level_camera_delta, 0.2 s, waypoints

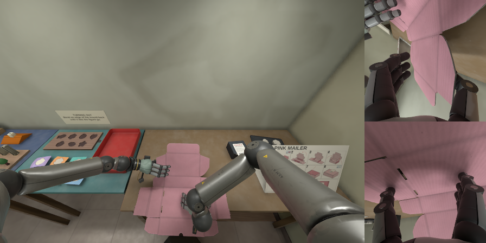R 76 779 211, 1 88 47, -99 -7 14, 126, tips 0 -76 144, 23 75 147, 0 74 147, -23 74 147. L -104 678 361, 87 46 16, -41 50 77, 66, tips 0 44 145, 23 -40 147, 0 -40 147, -23 -40 147. Base. Head 0 41. Camera 802, 0 66 75, 100 0 0

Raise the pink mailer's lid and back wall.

R501509499500500499492t500504501i500496502m500500500r500500500 L495503475520522507499t500499500i500500500m500500500r500500500 B500500500 E500501
